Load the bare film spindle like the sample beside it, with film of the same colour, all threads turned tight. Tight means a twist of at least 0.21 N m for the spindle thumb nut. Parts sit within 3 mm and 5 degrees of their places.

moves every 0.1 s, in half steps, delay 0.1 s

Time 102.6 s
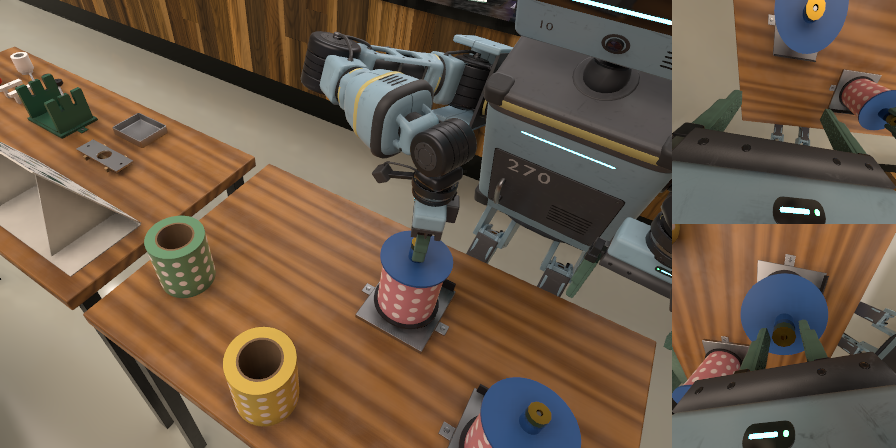C546 R538647377500600500498500600041e496595442 L590620326500600501422500562110e666580319

R500500500500394500500
R500500500500394500500
R500502500500394500500e496514497
R500500500498394501500
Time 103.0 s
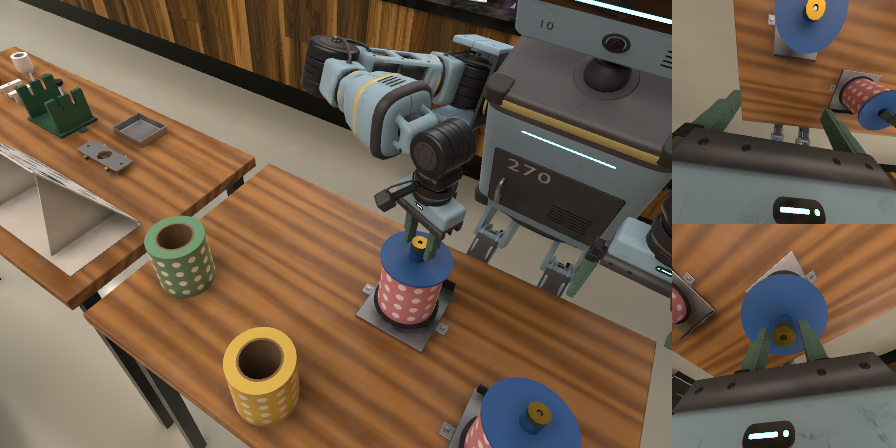C546 R538648377501600500435500576041e496597442 L590620326500600501422500562110e666580319

R500500500498394501500
R500500500500394500500
R500500500501408502482e500508496
R500500500501484502500
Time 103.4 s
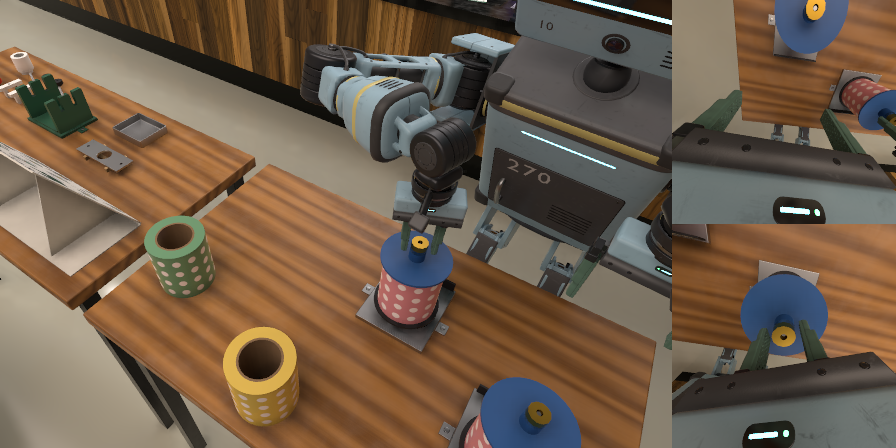C546 R538647377501600500400501506041e495601442 L590620326500600501422500562110e666580319

R502500499500564500500
R500500500500602500500e502484504
R500500500500610500500
R500500500500608500492
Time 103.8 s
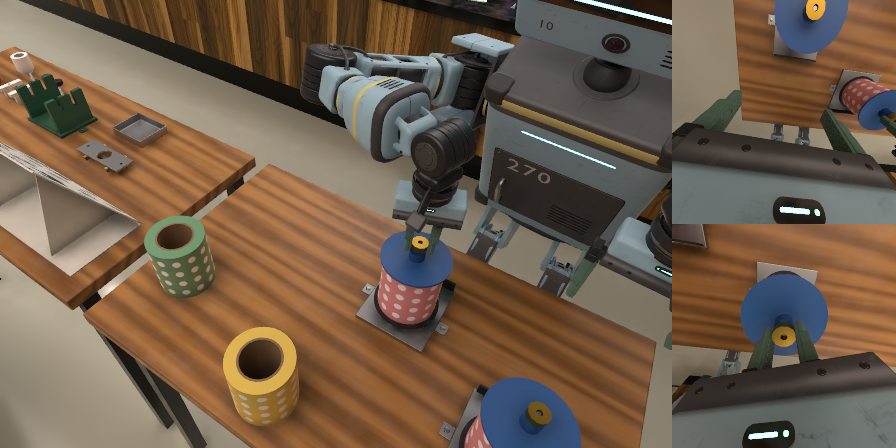C546 R538648377500600500405500531028e495599442 L590620326501600501422500562110e666580319

R500500500499608498500e502484504
R500500500499610498500
R500498500500610500500e505480504
R500498500500608500500
